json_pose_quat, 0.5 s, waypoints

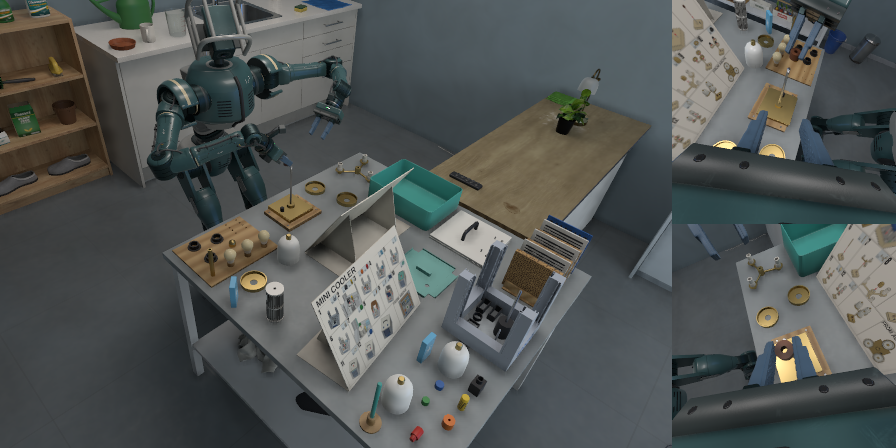R 438 -26 254, 11 69 -72, 99 -17 -1, 24. L 412 166 288, 12 -76 -64, -99 -16 0, 45. Base. Camera 1527 -1063 1193, -48 61 -63, 74 67 8
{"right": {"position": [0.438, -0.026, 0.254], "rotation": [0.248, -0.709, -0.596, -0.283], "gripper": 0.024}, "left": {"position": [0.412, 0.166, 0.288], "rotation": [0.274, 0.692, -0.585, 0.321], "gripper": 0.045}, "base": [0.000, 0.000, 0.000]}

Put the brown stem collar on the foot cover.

{"right": {"position": [0.441, -0.003, 0.239], "rotation": [0.248, -0.709, -0.596, -0.284], "gripper": 0.000}, "left": {"position": [0.411, 0.166, 0.288]}}
